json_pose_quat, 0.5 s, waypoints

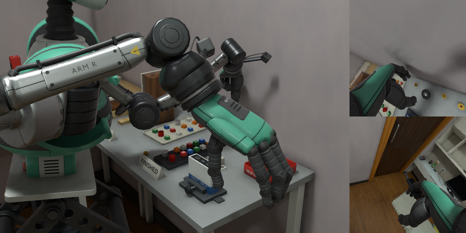R 261 -479 343, 1 -1 -100, 77 -63 1, 60, tips 15 9 124, 21 84 125, 4 84 125, -12 85 122, -27 87 109. L 585 274 169, 1 1 -100, -37 -93 -1, 52, tips 15 -14 125, 24 -80 126, 6 -81 125, -10 -40 66, -22 -39 59. Base. Camera 50 -907 645, 24 89 -39, 96 -27 -3
{"right": {"position": [0.261, -0.479, 0.343], "rotation": [0.008, 0.903, 0.429, 0.000], "gripper": 0.060, "thumb": [0.015, 0.009, 0.124], "index": [0.021, 0.084, 0.125], "middle": [0.004, 0.084, 0.125], "ring": [-0.012, 0.085, 0.122], "little": [-0.027, 0.087, 0.109]}, "left": {"position": [0.585, 0.274, 0.169], "rotation": [0.005, -0.982, 0.188, -0.007], "gripper": 0.052, "thumb": [0.015, -0.014, 0.125], "index": [0.024, -0.080, 0.126], "middle": [0.006, -0.081, 0.125], "ring": [-0.010, -0.040, 0.066], "little": [-0.022, -0.039, 0.059]}, "base": [0.000, 0.000, 0.000]}

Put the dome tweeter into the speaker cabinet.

{"right": {"index": [0.021, 0.085, 0.126], "middle": [0.004, 0.085, 0.125]}, "left": {"position": [0.582, 0.272, 0.036], "rotation": [0.005, -0.981, 0.192, -0.007], "thumb": [0.015, -0.013, 0.125], "index": [0.024, -0.081, 0.126], "ring": [-0.010, -0.040, 0.065]}}
